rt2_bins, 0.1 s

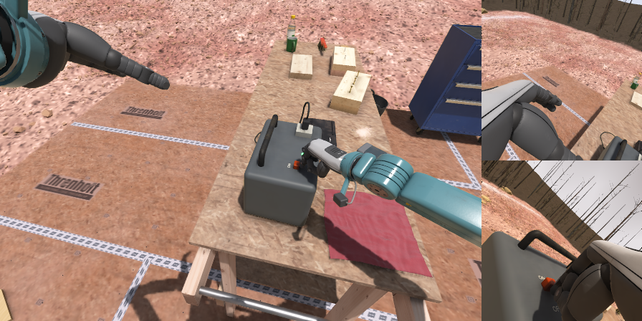R 547 -248 207, 46 20 -86, 79 34 51, 0, tips 21 44 80, 17 46 124, 6 44 74. L 440 83 529, 45 -67 -59, -80 -60 8, 96, tips 15 12 123, 21 -106 124, 4 -106 125. Camera 106 -12 660, 72 -10 -68, -14 -99 0

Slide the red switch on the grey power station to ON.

0 128 129 129 128 128 128 255 128 128 128 128 128 128 128 128 128 128 128 128 128 128 128 0 128 128 128 128 128 128 128 128 128
